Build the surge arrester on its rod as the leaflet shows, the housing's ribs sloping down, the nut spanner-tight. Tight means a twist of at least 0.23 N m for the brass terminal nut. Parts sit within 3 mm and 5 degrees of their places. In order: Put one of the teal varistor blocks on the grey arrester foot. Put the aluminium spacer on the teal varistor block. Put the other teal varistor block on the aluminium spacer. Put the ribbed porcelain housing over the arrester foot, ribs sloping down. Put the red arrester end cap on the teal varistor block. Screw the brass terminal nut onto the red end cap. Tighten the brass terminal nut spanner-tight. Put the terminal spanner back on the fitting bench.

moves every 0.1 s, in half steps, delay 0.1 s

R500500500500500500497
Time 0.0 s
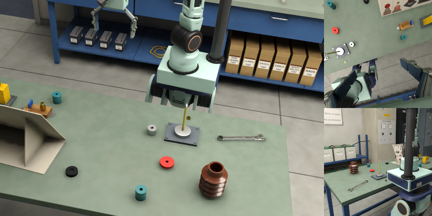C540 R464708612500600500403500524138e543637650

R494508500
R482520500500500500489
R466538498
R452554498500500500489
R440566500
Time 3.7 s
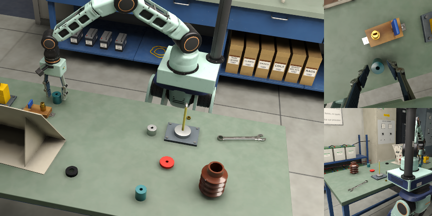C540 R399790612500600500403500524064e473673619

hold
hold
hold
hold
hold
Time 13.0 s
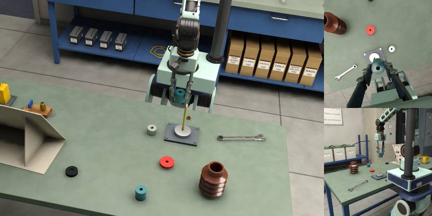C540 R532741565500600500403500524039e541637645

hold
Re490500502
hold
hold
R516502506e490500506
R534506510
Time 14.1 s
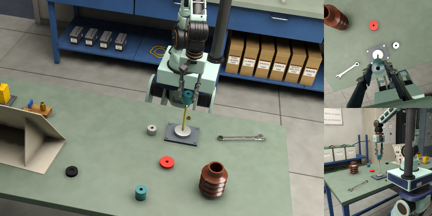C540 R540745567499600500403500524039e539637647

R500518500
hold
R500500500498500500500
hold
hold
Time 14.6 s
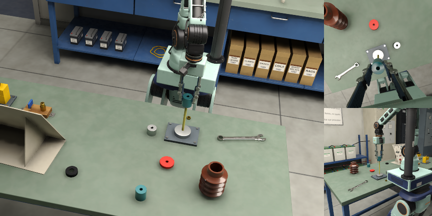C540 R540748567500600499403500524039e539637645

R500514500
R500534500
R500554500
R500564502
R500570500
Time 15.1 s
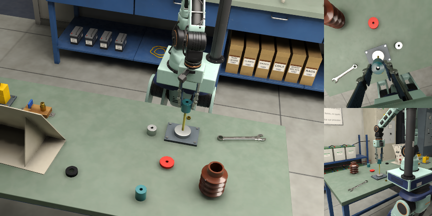C540 R540757567500600499403500524039e540637641

R500572500
R500572500
R500568502
R500558502
R500546502
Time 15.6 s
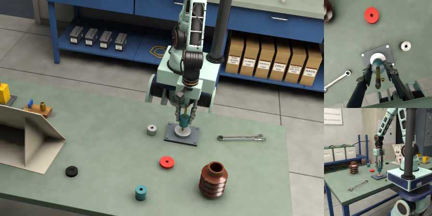C540 R540777567500600499403500524039e542639625

R500530500
R500518500
hold
R500502502
hold
hold
R500498500
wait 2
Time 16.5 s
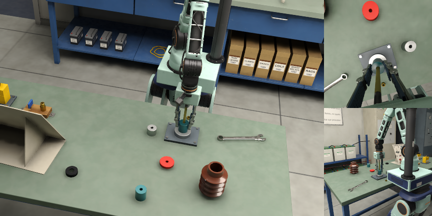C540 R540783567500600499403500524039e543641618

hold
R500500500500500500516
hold
hold
hold
R498496500
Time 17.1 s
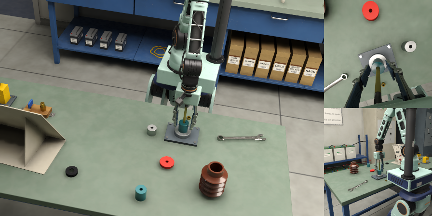C540 R540783567500600499403500524056e543641618

R496484496500502500500
R490478486500510500500
R478482468500520500500
R464490452500530500503
R448500450502542500500
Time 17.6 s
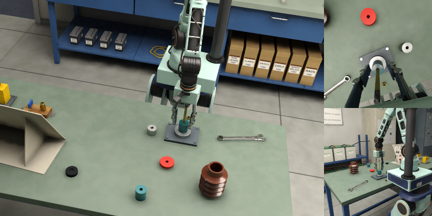C540 R538779564500600499405500532056e543641619

R436506464502548500503
R426508497500550500500
R420506529498550500500
R420504545498550500500
R428506547500544500503
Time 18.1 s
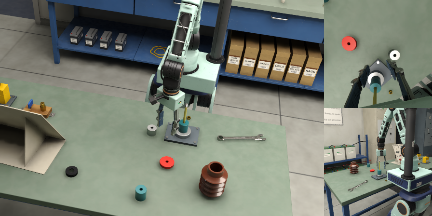C540 R520780559500600500428500569061e539643612

R446506538502532502500
R466504524500520502500
R486502510
hold
R500500500502500500500
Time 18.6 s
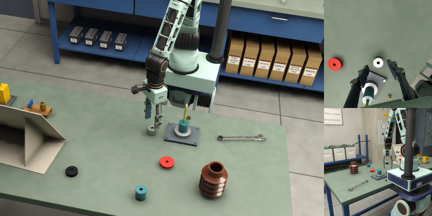C540 R507781568500600499448501586064e536642614

hold
hold
R500514500
R500530500
R500544500
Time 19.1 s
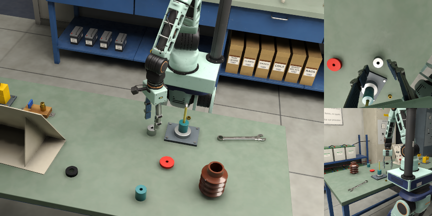C540 R507782568500600500449500586064e536643613

R500548500
R500538502
R500526502
R500512500
hold
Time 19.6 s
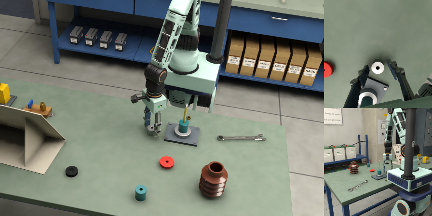C540 R507793568500600500448500586064e533647604

hold
hold
R502500500500500500463
hold
R500500500
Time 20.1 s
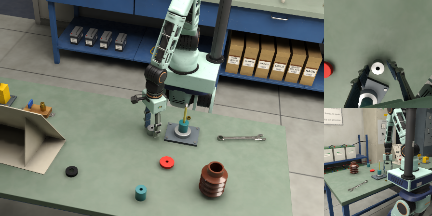C540 R507793568500600500449500586058e533647603

hold
hold
hold
hold
hold
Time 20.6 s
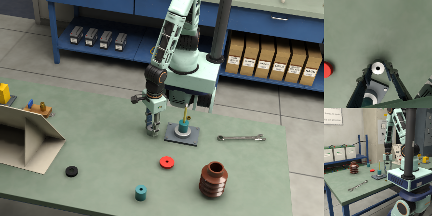C540 R507793568500600500448500586039e533647603

hold
hold
R502482500
R504458500
R514432500
R528414498
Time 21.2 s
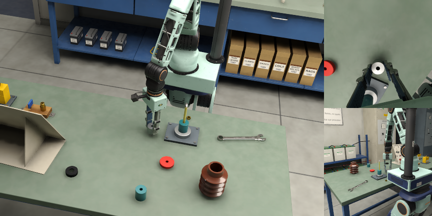C540 R508789568500600500449500586039e534645607

R544408498
R554408498
R560408496
R560408496
R560410498
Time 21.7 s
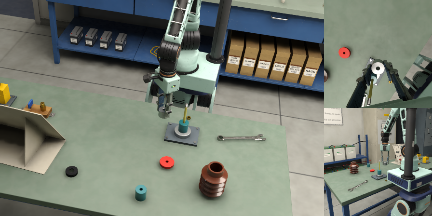C540 R519765567500600500449500586039e539638632

R556418498
R544436498
R532456498
R516478498
hold
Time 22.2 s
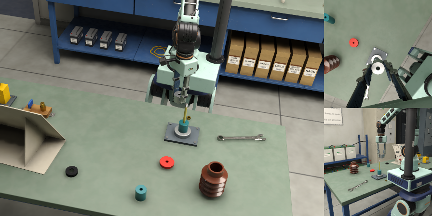C540 R532745567500600500449500586039e538637646

hold
R500500500
R504500500
R516502500
R530508500
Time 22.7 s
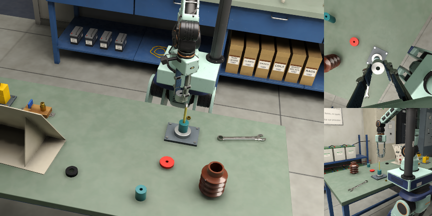C540 R533745567500600500449500586039e538637646

R534512500
R528514500
R516516500
R506518500
R500518500
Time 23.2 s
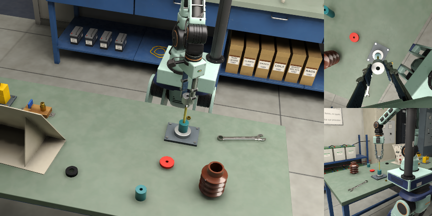C540 R540748567500600500449500586039e539637644

R498516500
R500510500
hold
hold
hold
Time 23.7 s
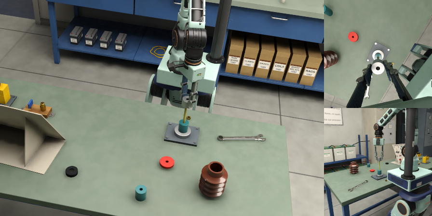C540 R540751567500600500449500586039e539637642

R500514500
R500530500
R500548500
R500560500
R500566500
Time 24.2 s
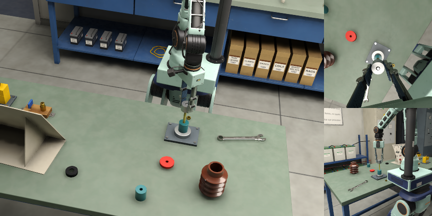C540 R540759567500600501448499586039e540637638

R498564500
R498552500
R500538500
R500526500
R500518500
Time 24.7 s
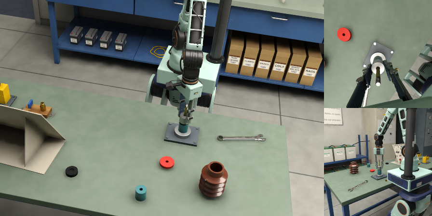C540 R540774567500600500449500586039e543639626

R500508500
hold
hold
R500500500
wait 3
R500500500500500500516
hold
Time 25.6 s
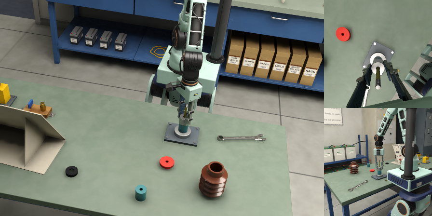C540 R540775567500600500448500586039e543639625

hold
hold
hold
hold
R498496498
R496484496
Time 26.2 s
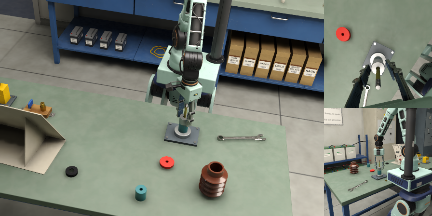C540 R540775567500600500448500586055e543639625

R486478490
R466484476
R444494458500500500503
R426502441
R418508433
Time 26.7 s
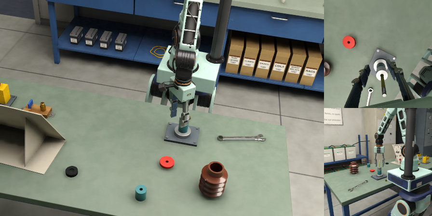C540 R531771560501600500449500586058e542639623

R423510423
R433510414
R445510404
R459510398498500502503
R471510394
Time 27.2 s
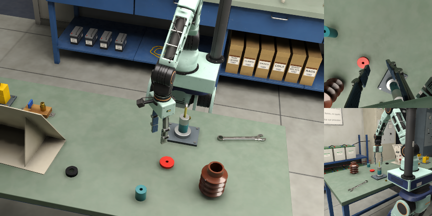C540 R512774537501600501449500586058e538648602

R475508392
R477510390
R477510390
R479510392
R479508394
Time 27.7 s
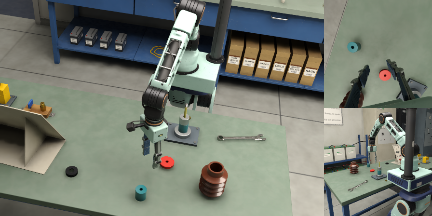C540 R506776507500600501448499586061e534664581

R477508396498500500503
R481508406498500500503
R487508430
R492504456
R496500480
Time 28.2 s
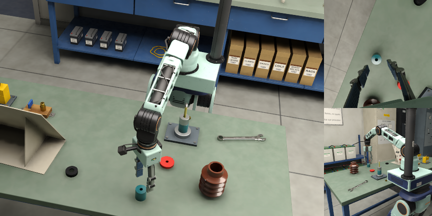C540 R501778484500600502449499586064e528687565

hold
hold
hold
R500500498
hold
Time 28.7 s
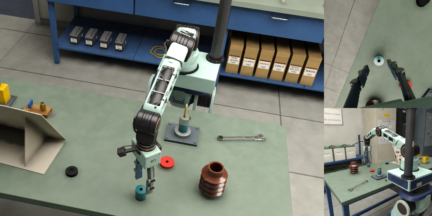C540 R500778483500600500449500586064e527690564

hold
R492514502
R486528504
R488544504
R494550502
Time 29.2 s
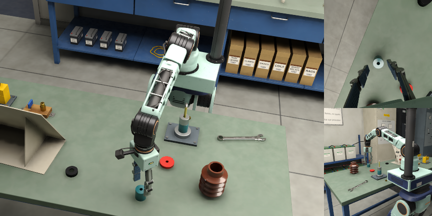C540 R498782483500600500449500586064e526691564

R498542500
R500528500
R500512500
hold
hold
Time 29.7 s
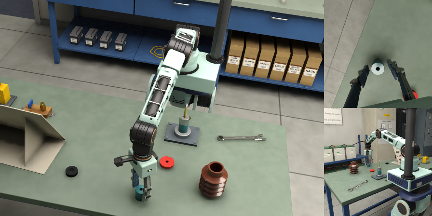C540 R498790483500600500449500586064e525695562

R500500500498500500462
hold
hold
hold
hold
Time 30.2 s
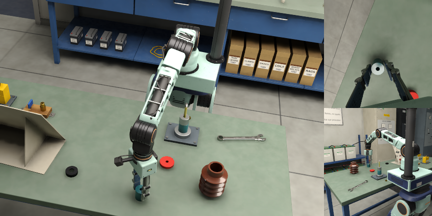C540 R498791483500600500449500586040e525694562

R500500500
hold
hold
hold
hold
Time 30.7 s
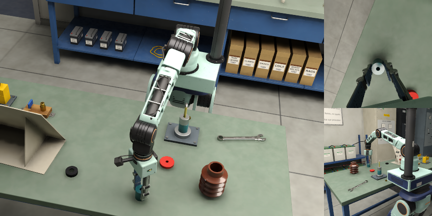C540 R498791483500600500449500586039e526694562

R502484504
R506466510
R516452530
R528448554
R535446574
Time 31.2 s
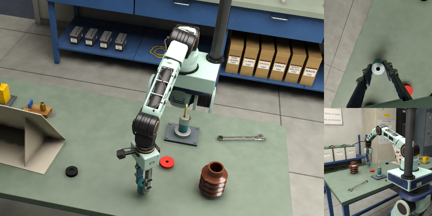C540 R501784488500600499449501586039e527687565

R541446584502500500500
R543448588
R543448586
R543448586
R543448588
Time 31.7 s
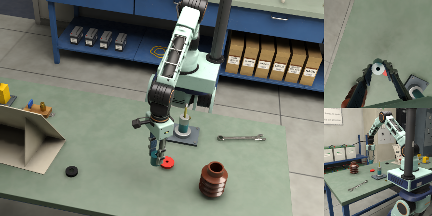C540 R512770511500600499449501586039e536661583

R543448588
R541448586
R541448586
R543448588
R543448586
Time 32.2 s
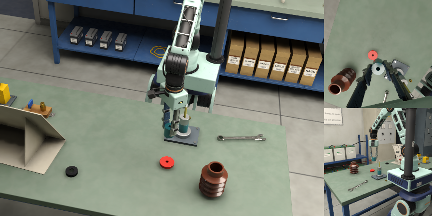C540 R523756535500600499449501586039e541645608

R543448584
R541448582
R539452576
R530464560
R520476540
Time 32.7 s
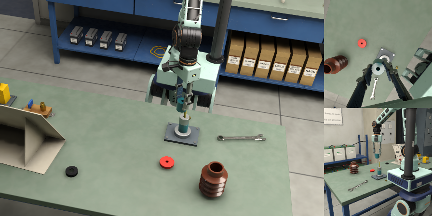C540 R534744557500600499448501586039e540637635

R510486518
R504494504
hold
hold
R508500514
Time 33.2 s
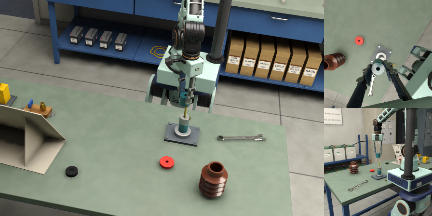C540 R536742561500600500449500586039e539637641

R516504528
R518508532500500502500
R514512524
R508514512
R502516506
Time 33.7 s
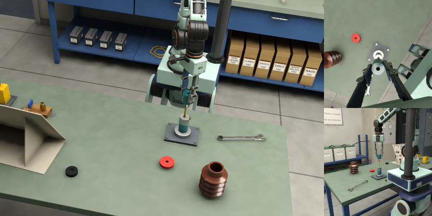C540 R540744567499600500449500586039e539637646

R500516502
R500516500
R500510500
R500502500
hold
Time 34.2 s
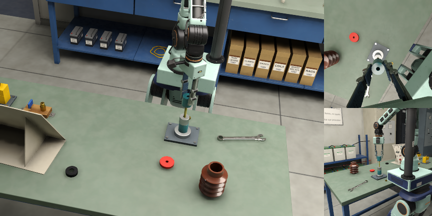C540 R540748567499600500449500586039e539637644

hold
R500512500
R500528500
R500546500
R500554500
R500548500
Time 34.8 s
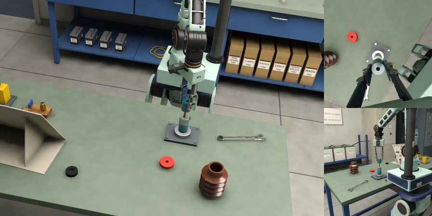C540 R540756567499600500449500586039e540637641

R500536502
R500524500
R500516500
R500508500
hold
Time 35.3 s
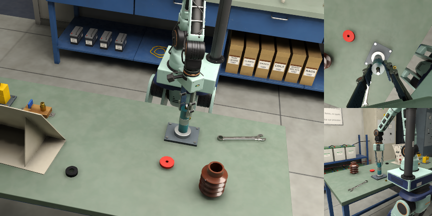C540 R540764567499600500449500586039e541637634

hold
R500498500
hold
hold
hold
R500500500500500500517
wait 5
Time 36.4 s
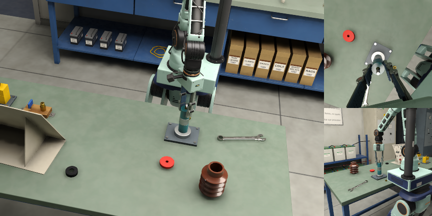C540 R540764567500600500449500586039e541637634

hold
hold
R500494500
R500480500
R502460500
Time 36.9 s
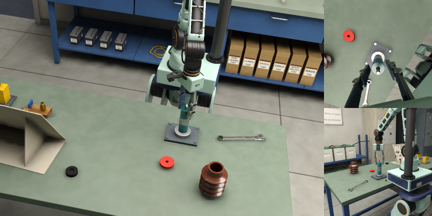C540 R540763567499600500449500586056e541637634

R502440496
R506432484500500500503
R512444464
R520464444500500500505
R527490422
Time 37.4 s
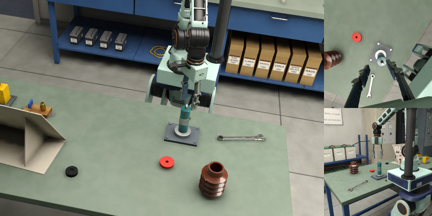C540 R542748562499600499449500586061e540637640

R531508410500500500504
R533516404
R533518404500500500503
R535518404
R535518402498500498503
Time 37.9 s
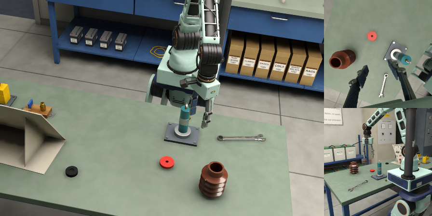C540 R550750537499600501449499586069e545641618

R535518404
R533518404498500500504
R535518404
R533518406
R531516410496500498503
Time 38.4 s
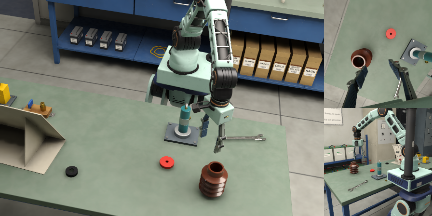C540 R560755511499600501449498586076e551653595

R527514420496500498504
R518510442
R512506464498500500500
R506502484
hold
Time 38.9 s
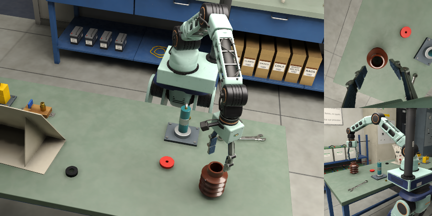C540 R565758495500600501449499586080e555666580

hold
hold
R494514498
R492530498
R492542498
